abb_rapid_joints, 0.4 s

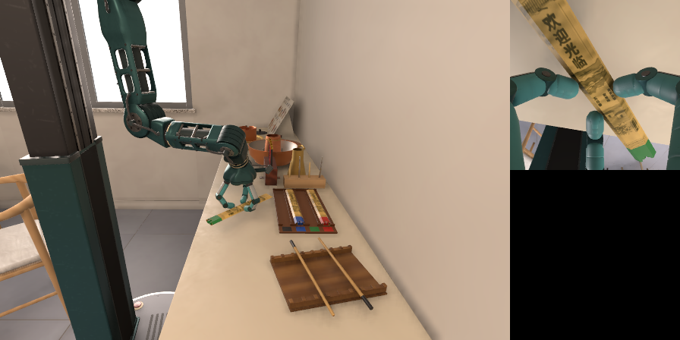R joints 29 -1 91 40 -92 87, 362 -76 58, 0 0 -100, -42 -91 0, 37, tips 0 -26 136, 24 14 137, -22 13 135. Torso joints 833. Base. Camera 276 -813 460, 16 92 -35, 99 -17 1
MoveAbsJ [28.9,-1.3,90.9,39.8,-92.2,86.6], vmax, fine, tool0;
g_MoveTo 36.6;
Set_thumb [0.0,-26.3,135.7];
Set_index [24.3,14.1,136.6];
Set_middle [-22.0,12.7,135.3];
Set_torso [832.6];
Set_base [0.0,0.0,0.0];

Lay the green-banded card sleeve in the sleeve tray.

MoveAbsJ [29.3,-1.6,91.6,39.9,-92.7,86.4], vmax, fine, tool0;
g_MoveTo 32.6;
Set_thumb [0.0,-24.8,134.5];
Set_index [21.3,12.0,135.3];
Set_middle [-21.0,11.7,134.8];
Set_base [104.2,-7.3,-8.4];
